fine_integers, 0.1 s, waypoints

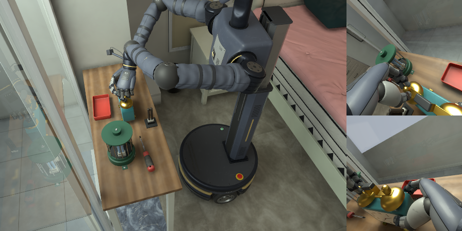R 567 -68 89, -10 88 -46, 99 11 0, 52, tips 15 13 125, 24 80 125, 6 80 125, -10 42 56, -22 42 51. L 555 48 164, 0 0 -100, -45 -89 0, 10, tips 15 -34 125, 24 -57 125, 6 -60 126, -10 -41 60, -21 -40 55. Base. Camera 517 990 1124, -13 -63 -77, -98 18 1
56666,-6822,8863,-14566,-16209,-8764,5220,1549,1315,12451,2390,8036,12524,611,8033,12517,-1002,4207,5611,-2191,4181,5087,55462,4831,16421,30540,-7341,-6,990,1497,-3369,12494,2424,-5742,12537,603,-5976,12584,-1036,-4138,6027,-2146,-4017,5471,0,0,0

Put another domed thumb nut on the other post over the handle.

56668,-6821,8776,-14578,-16193,-8749,3842,1737,4307,11838,2270,6597,12328,550,6502,12181,-1052,4159,5670,-2155,4182,5074,55493,4870,15653,30541,-7339,-12,0,1591,-3976,12334,2296,-5457,12431,668,-5577,12371,-1053,-4145,6035,-2125,-4023,5540,20,1,1
